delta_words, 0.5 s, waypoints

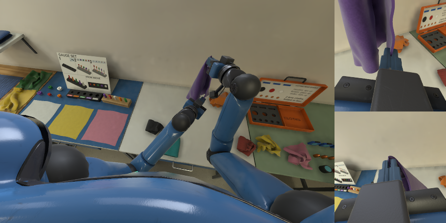R 184 338 459, -18 31 94, 97 22 11, 4. L 185 534 402, 58 32 75, 76 13 -64, 3. Base. Head 10 58. Camera 1668, 0 85 53, 100 0 0

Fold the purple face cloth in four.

R right 10 down 18 near 16 tipnear 8 cw 7 tipleft 16 close 4 L left 26 down 14 near 8 tipaway 3 cw 6 tipleft 10 open 1 B500500500 E501500
